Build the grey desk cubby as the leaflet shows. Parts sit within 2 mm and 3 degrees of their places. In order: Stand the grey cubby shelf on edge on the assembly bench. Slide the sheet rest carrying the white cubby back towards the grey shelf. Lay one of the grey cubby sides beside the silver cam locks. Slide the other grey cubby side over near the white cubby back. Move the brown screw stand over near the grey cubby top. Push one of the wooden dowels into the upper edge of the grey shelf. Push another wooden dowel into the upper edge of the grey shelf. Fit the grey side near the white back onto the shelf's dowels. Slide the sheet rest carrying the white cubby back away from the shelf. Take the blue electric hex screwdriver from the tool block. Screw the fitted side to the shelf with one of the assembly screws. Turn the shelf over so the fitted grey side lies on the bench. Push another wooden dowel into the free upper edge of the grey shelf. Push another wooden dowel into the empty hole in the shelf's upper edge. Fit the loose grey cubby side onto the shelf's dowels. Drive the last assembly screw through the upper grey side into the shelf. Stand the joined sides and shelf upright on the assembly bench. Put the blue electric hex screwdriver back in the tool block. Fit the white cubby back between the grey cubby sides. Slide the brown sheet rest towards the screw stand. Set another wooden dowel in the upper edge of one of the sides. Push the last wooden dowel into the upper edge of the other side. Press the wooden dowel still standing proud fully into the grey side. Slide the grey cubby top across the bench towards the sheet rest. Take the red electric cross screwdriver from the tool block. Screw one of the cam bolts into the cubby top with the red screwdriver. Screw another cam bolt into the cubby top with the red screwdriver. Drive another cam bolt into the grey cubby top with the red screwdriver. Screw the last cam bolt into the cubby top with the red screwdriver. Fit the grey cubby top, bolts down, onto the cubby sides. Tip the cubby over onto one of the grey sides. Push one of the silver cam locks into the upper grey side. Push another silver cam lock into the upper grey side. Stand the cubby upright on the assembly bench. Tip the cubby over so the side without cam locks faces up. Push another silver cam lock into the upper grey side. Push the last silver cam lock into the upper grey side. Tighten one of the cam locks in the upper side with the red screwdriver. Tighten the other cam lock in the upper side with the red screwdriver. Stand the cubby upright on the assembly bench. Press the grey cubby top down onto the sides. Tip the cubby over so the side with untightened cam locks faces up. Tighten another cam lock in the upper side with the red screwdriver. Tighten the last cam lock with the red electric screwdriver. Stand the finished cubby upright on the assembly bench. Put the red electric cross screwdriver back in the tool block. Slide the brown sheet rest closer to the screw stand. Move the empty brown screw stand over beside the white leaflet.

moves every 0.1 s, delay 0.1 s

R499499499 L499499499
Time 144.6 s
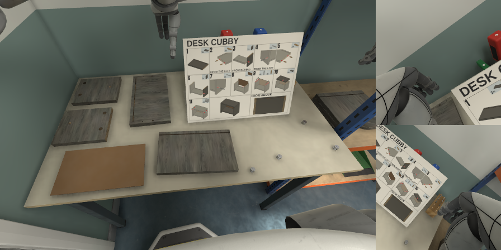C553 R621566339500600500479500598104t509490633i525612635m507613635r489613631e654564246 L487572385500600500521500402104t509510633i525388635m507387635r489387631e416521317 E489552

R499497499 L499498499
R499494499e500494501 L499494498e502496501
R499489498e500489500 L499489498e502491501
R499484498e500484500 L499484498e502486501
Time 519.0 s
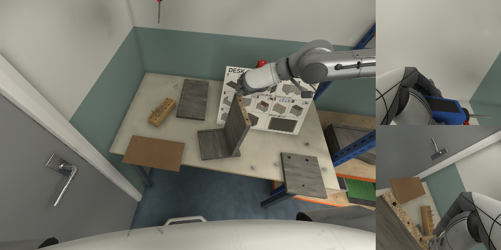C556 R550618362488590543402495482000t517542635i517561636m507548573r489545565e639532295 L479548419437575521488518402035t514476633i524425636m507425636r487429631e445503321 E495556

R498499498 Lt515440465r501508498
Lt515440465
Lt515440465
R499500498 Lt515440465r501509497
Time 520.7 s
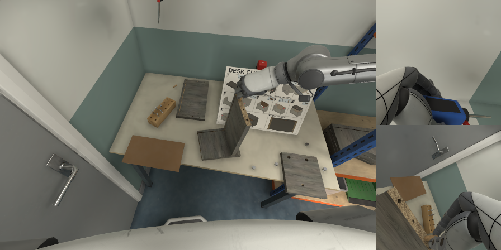C556 R550620362487589544402495481000t517541635i517561636m507548573r489545565e639534296 L479548419437575521488518402035t514476633i524425636m506425636r488429631e445503321 E495556

Rt501508498i501492498 Lt515440465
Rt500503499i500497499m501500500r500500501 Lt515440465
Rt500499500i499500500m500500502 Lt515440465
Ri500501500 Lt515440465
Rt500499500i500501500 Lt515440465
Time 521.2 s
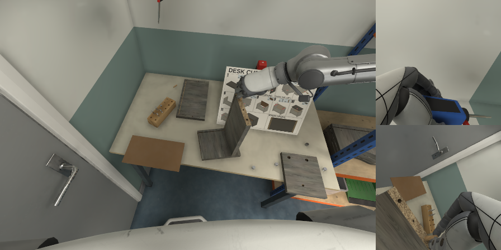C556 R550620362487589544402495481000t517540635i517561636m507548573r489545565e639534296 L479548419437575521488518402035t514476633i524425636m506425636r488429631e445503321 E495556

Rt500499500i500501500 Lt515440465
Rt500497500i500503500 Lt515440465
Rt499496500i499505500 Lt515440465
Ri499503500m500500501r500499501 Lt515440465
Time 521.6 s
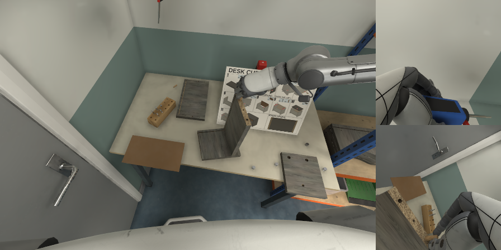C556 R550621362487589543402495482001t516538635i517563636m507548574r489545565e639534296 L479548419437575521488518402035t514476633i524425636m506425636r488429631e445503321 E495556

Rm500499503r500499503 Lt515440465
Rt500500499i500500499m500499504r500499505 Lt515440465
Ri500499499m500499504 Lt515440465
Rr500500503 Lt515440465
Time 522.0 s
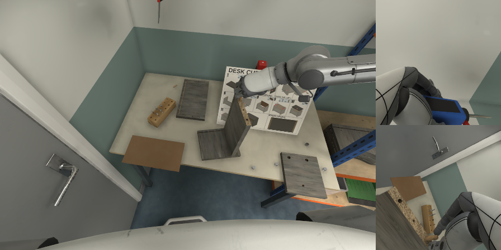C556 R550621362487589543402495482004t516536635i517565636m507547577r489544569e639534296 L479548419437575521488518402035t514476633i524425636m506425636r488429631e445503321 E495556

Rm500500502 Lt515440465
R498498497 Lt515440465
R498493497m500500501 Lt515440465
R498487498 Lt515440465
R495485497m500500501 Lt515440465
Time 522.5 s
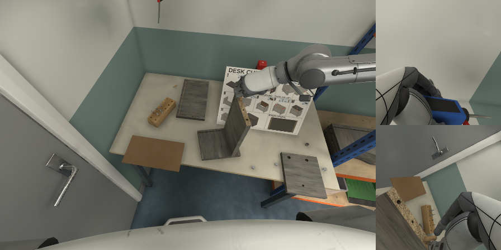C556 R550619362487589543402495482003t516536634i517565635m507547580r489544571e639533295 L479548419437575521488518402035t514476633i524425636m506425636r488429631e445503321 E495556

R490488495 Lt515440465
R488493494 Lt515440465
R489498494 Lt515440465
R494503496 Lt515440465
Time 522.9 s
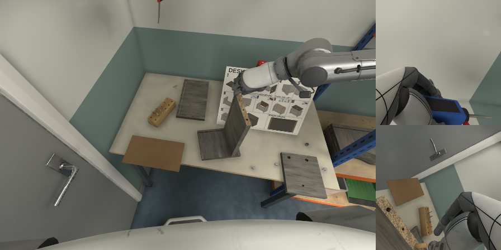C556 R547615361488589544402495482003t516536634i517565635m507547580r489544571e639532295 L479548419437575521488518402035t514476633i524425636m506425636r488429631e445503321 E495556

R497507497 Lt515440465
R498509498 Lt515440465
R498509498 Lt515440465
R498512498t500501500 Lt515440465
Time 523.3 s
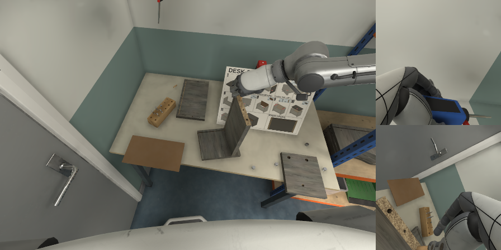C556 R546617361488589544402495481003t516536634i517565635m507547580r489544571e638533296 L479548419437575521488518402035t514476633i524425636m506425636r488429631e445503321 E495556

R498514498 Lt515440465
R499517498 Lt515440465
R499520498 Lt515440465
R499521498 Lt515440465m500520493
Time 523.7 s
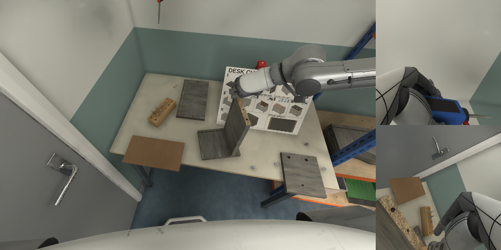C556 R546620362488588545402496481004t516536634i517565635m507547580r489544571e638535298 L479548419437575522488518402035t514476633i524425636m506425636r488429631e446503322 E495556

R499522498t500502501 Lt515440465
R499522499 Lt515440465
R499521499 Lt515440465
Lt515440464
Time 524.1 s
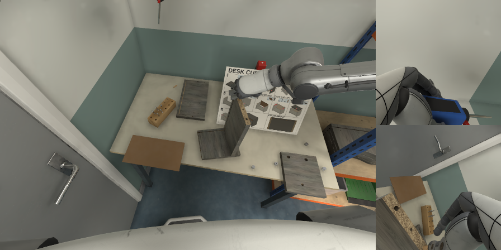C556 R547621362489588546402497481003t516537634i517565635m507547580r489544571e638537299 L479548419437575522488518402035t514476633i524425636m507425636r488429631e446504323 E495556

R498521499497500502500 Lt515440464
Lt515440465
Lt515440465
Lt515440465
Rt500500501 Lt515440464
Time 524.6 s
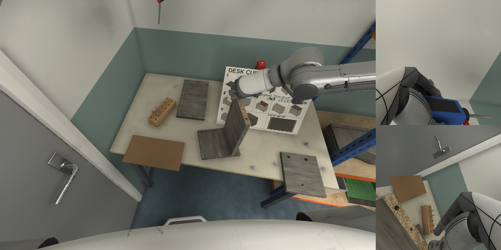C556 R547621363489588546402497481002t516537634i517565635m507547580r489544571e639537299 L479548420437575522488518402035t514476633i524425636m507425636r488429631e446504323 E495556

R498519499t500498501i500501500 Lt515440465
R498510499e497498505 Lt515440465
R498499499t500498500 Lt515440465
R498487499t500497500i500501500 Lt515440465
R497476499 Lt515440465
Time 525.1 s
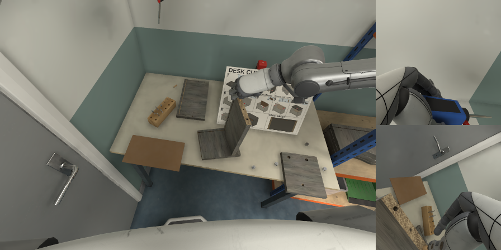C556 R547620361488589544402496482004t516536635i517565635m507547580r489544571e638535298 L479549419437575521488518402035t514476633i524425636m507425636r488429631e446503322 E495556

R489476501500501501500t500499500 Lt515440465
R477487506500503500500 Lt515440465
R467507515500505499500t500501500 Lt515440465
R461523522500506499500 Lt515440465
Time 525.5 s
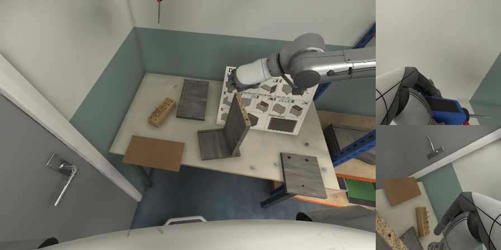C556 R541613364489589544401496484006t516534635i517566635m507547581r489544571e636533299 L479548418437575522488518402035t514476633i524425636m507425636r488429631e445502321 E495556

R458531525500506500500 Lt515440465
R459532525500507500500 Lt515440465
R459530523500507500500 Lt515440465
R459529522501506500500 Lt515440465
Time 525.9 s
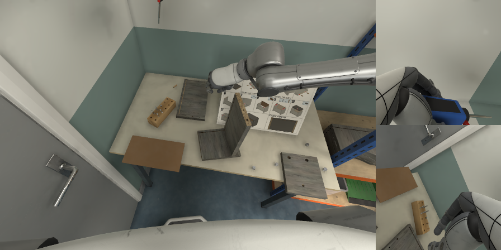C556 R525626374494590543400497493005t516535635i517566635m507547581r489544571e626549312 L479549418437575521488518402035t514476633i524425636m507425636r488429631e446503320 E495556

R458529522501506500500 Lt515440465
R458530523501507500500 Lt515440465
R459531524501507499500 Lt515440465
R459532524501506499500 Lt515440465
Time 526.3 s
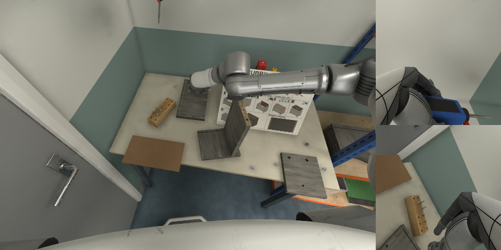C556 R508638384498590543400497502005t516535635i517566635m507547581r489544571e611567323 L479548418437575521488518402035t514476633i524425636m507425636r488429631e446502321 E495556

R459530524501506499500 Lt515440465
R459530523501506499500 Lt515440465
R459530523500507500500 Lt515440465
R459530523501507500500 Lt515440465
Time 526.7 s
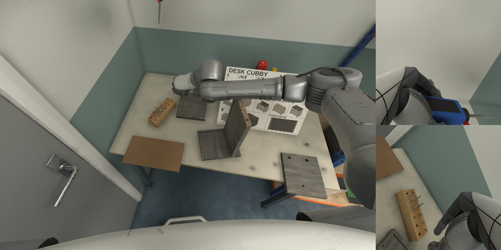C556 R492651394503591542401499511005t516535635i517566635m507547581r489544571e592581329 L479548418437575521488518402035t514476633i524425636m507425636r488429631e446502320 E495556

R460529523501506499500 Lt515440465
R460529522501506499500 Lt515440465
R464525521501505499500 Lt515440465
R469522517501505500500 Lt515440465
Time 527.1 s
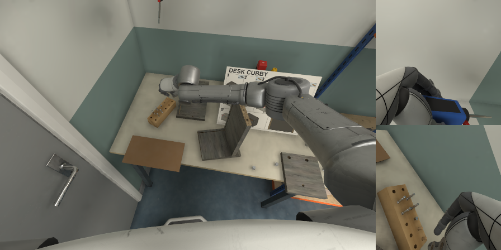C556 R476664404508591541402500520005t516535635i517566635m507547581r489544571e568590331 L479548418437575521488518402035t514476633i524425636m507425636r488429631e446502321 E495556

R477516513501504500500 Lt515440465
R483512509501503500500 Lt515440465
R491505505 Lt515440465
Lt515440465
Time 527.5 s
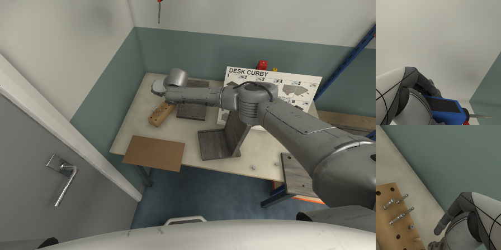C556 R467671409510591540403500525005t516535635i517566635m507547581r489544571e549594329 L479548418437575521488518402035t514476633i524425636m507425636r488429631e446502320 E495556

Lt515440465
R502499498 Lt515440465
Lt515440465
Lt515440465
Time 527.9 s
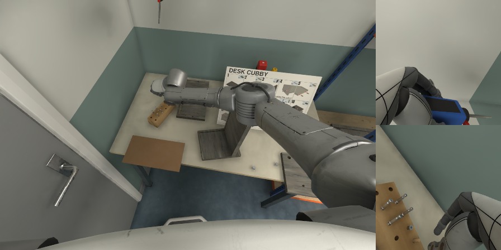C556 R467671410510591541403500525005t516535635i517566635m507547581r489544571e547594328 L479548418437575521488518402035t514476633i524425636m507425636r488429631e446502321 E495556

R501499498 Lt515440465
R502499498 Lt515440465
Lt515440465
R502499497 Lt515440465
R501499497 Lt515440465
Lt515440465
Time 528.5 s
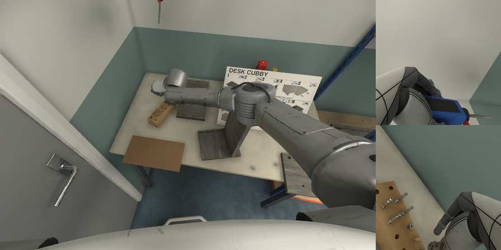C556 R467671410510591541403500525005t516535635i517566635m507547581r489544571e548594328 L479548418437575521488518402035t514476633i524425636m507425636r488429631e446502321 E495556

R500501497 Lt515440465
R500510496 Lt515440465
R500517496500500499500 Lt515440465
R500516496 Lt515440465
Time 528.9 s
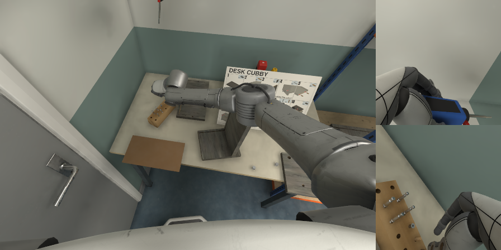C556 R467673410510591541403500525005t516535635i517566635m507547581r489544571e547595328 L479548418437575521488518402035t514476633i524425636m507425636r488429631e446502321 E495556

R500512496 Lt515440465
R501509496 Lt515440465
R500508497 Lt515440465
R501507497 Lt515440465
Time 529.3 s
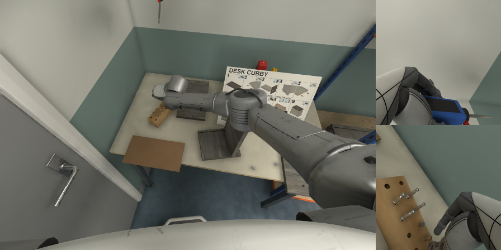C556 R467679409511591541403500525005t516535635i517566635m507547581r489544571e543597326 L479548418437575521488518402035t514476633i524425636m507425636r488429631e446502321 E495556

R501505497 Lt515440465
R501503496 Lt515440465
Lt515440465
Lt515440465
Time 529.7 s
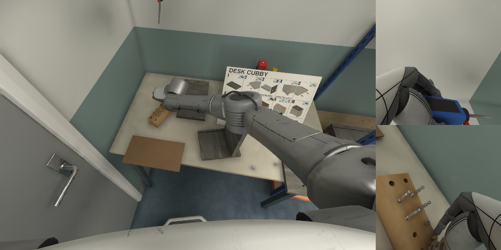C556 R467682410511591541403500525005t516535635i517566635m507547581r489544571e540598324 L479548418437575521488518402035t514476633i524425636m507425636r488429631e446502321 E495556

Lt515440465i498536485
Lt515440465
Rt501503500 Lt515440465
Rt501506500 Lt515440465m499520492
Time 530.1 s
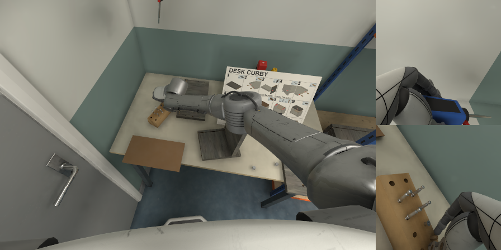C556 R467682410511591541403500525005t516535635i517566635m507547581r489544571e540598325 L479548418437575521488518402035t514476633i522425636m507425636r488429631e446503321 E495556

Lt515440465
Rt501507499 Lt515440465
Rt501507499 Lt515440465
Rt501507499 Lt515440465
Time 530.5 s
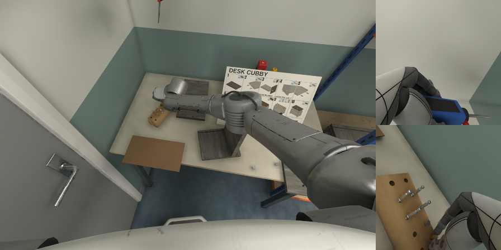C556 R467682410511591541403501525001t517539635i517566635m507547581r489544571e540598325 L479548418437575521488518402035t514476633i522425636m506425636r488429631e446503321 E495556

Lt514440465
Rt500502499i500499500 Lt514440465
Rt501506498i501494499m500500498r500500499 Lt514440465
Rt501509497i501491498m500500496r500500497 Lt514440465
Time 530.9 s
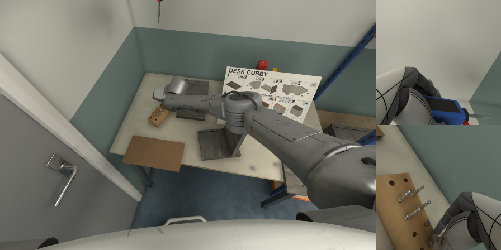C556 R467682410511591541403501525000t517543635i517566635m507547581r489544571e540598325 L479549418437575521488518402035t514476633i522425636m506425636r488429631e446503321 E495556

Rt501508497 Lt514440465
Rt501508498m500500496r500500497 Lt514440465
Rt501508498m500500497r500500497 Lt514440465
Rt500508498m500500497r500500497
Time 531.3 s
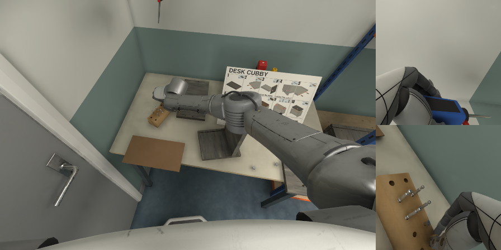C556 R467682410511591541403501525000t517544634i517563635m507547576r489544568e540598325 L479549418437575521488518402035t514476633i522425636m506425636r488429631e446503321 E495556

Rt500508497m500500497r500500497
hold
Rt500508497m500500497r500501497
hold
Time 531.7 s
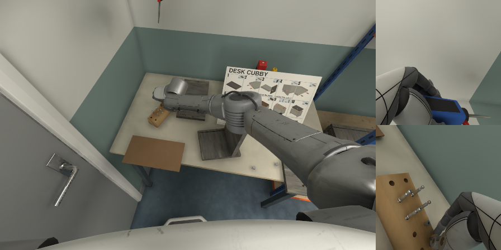C556 R467682410511591541403501525000t517544634i517563635m507547573r489544564e540598325 L479548418437575521488518402035t514476633i522425636m506425636r488429631e446503321 E495556

Rt500508498m500500497r500501497
R500495496
R500491496t500508498m500501497r500501499
R501486497t500505498i501496499
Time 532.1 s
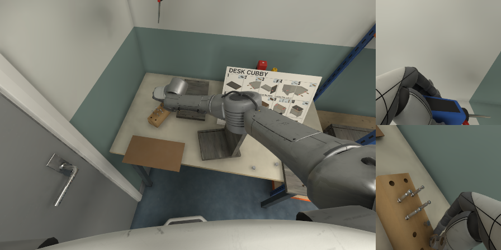C556 R467682410511591541403501525000t517544634i517564635m507547570r489545561e540598325 L479548418437575521488518402035t514476633i522425636m506425636r488429631e446503321 E495556

R501483496t500503499i501497499m500500501r500500501e510492508
R501479496t500503499m500499503r500500503
R501477497t500503499i500497499m500499504r500499503
R501482497t500504499r500499503
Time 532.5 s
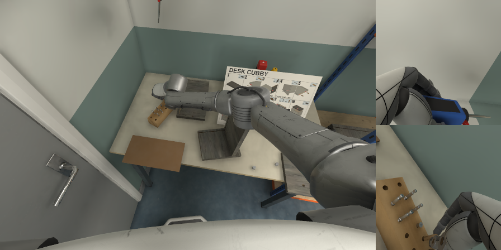C556 R467675409511590541403500525000t517543634i517564635m507548570r489546562e546595327 L479548418437575521488518402035t514476633i522425636m506425636r488429631e446502320 E495556

hold
hold
hold
hold
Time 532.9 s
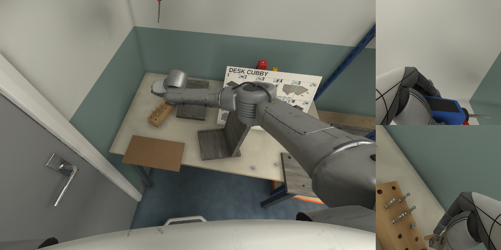C556 R467671409511591541403500525000t517544634i517564635m507547572r489545565e548594329 L479548418437575521488518402035t514476633i522425636m506425636r488429631e446502320 E495556

R500487498t500503499m500500501
R500476498
R501469498
R501469497
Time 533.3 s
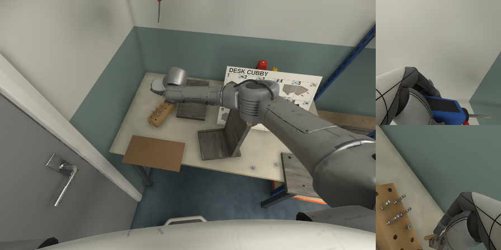C556 R467667409511591541403500525000t517544634i517564635m507547573r489545565e551592330 L479548418437575521488518402035t514476633i522425636m506425636r488429631e446502320 E495556

R500468497
R500469498t500504499i501496499
R501474498
R500478498
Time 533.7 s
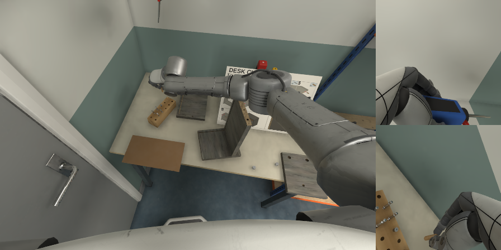C556 R468654409511591541403500525000t517544634i517564635m507547573r489545565e556586333 L479548418437575521488518402035t514476633i522425636m506425636r488429631e446502320 E495556

R500487498
hold
hold
hold
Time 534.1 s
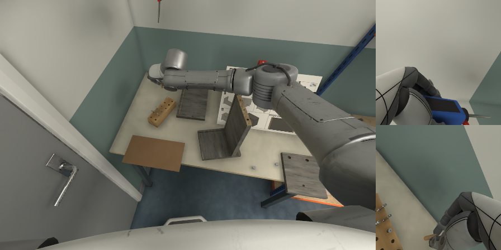C556 R468649409511591541403500525000t517544635i517564635m507547573r489545565e558583334 L479548418437575521488518402035t514476633i522425636m506425636r488429631e446502320 E495556

hold
hold
R499498499
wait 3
B496500500
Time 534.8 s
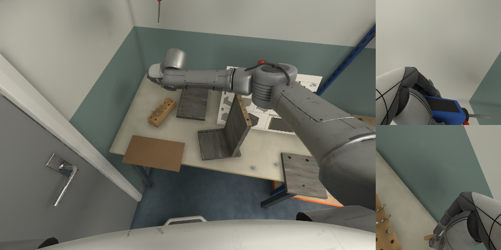C556 R467649409511591541403500525000t517544635i517564635m507547573r489545565e557583335 L479548418437575521488518402035t514476633i522425636m506425636r488429631e446502320 E495556

B483500500
B467500500
B454500499
R501493490 B449500499
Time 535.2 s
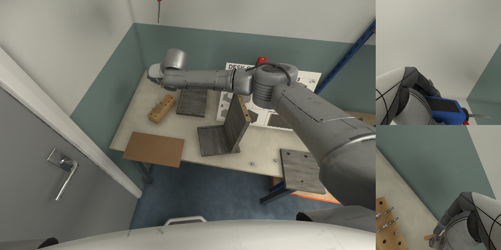C557 R467650407511591540403501525000t517544635i517564635m507547573r489545565e558582333 L479549417437575521488517402035t514476633i522425636m506425636r488429631e446502319 E495556

B451500500
B462500500
B480500500
hold
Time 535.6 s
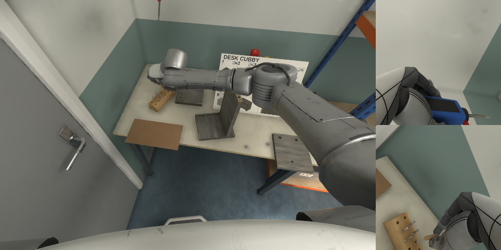C556 R467647411511590542403500525000t517544635i517564635m507547573r489545565e557583340 L479546419437575522488519403035t514476633i522425636m506425636r488429631e446503326 E495556

hold
hold
hold
hold
